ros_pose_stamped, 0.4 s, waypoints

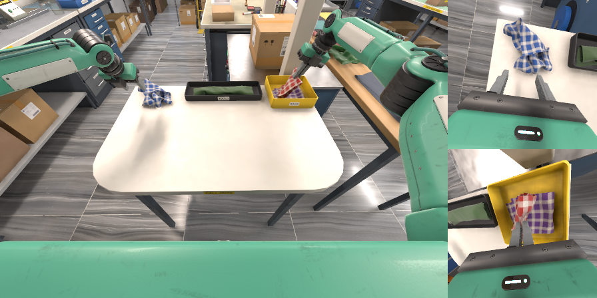R 837 -325 109, 12 32 -94, 0 -95 -33, 4. L 731 358 120, 50 1 -86, -1 -100 -1, 60. Base. Head 0 52. Camera 131 0 488, 61 0 -79, 0 -100 0
right_pose: {position: {x: 0.8370, y: -0.3254, z: 0.1093}, orientation: {x: -0.984, y: 0.008, z: -0.061, w: 0.165}}
right_gripper: {position: 0.0037}
left_pose: {position: {x: 0.7305, y: 0.3584, z: 0.1197}, orientation: {x: -0.966, y: 0.004, z: -0.260, w: 0.005}}
left_gripper: {position: 0.0598}
base: {forward: 0.0000, left: 0.0000, turn_left: 0.000}
head: {pan: -0.001, tilt: 0.908}

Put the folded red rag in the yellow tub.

right_pose: {position: {x: 0.8373, y: -0.3522, z: 0.0820}, orientation: {x: -0.981, y: 0.010, z: -0.060, w: 0.184}}
right_gripper: {position: 0.0056}
left_pose: {position: {x: 0.7303, y: 0.3583, z: 0.1199}, orientation: {x: -0.966, y: 0.004, z: -0.260, w: 0.004}}
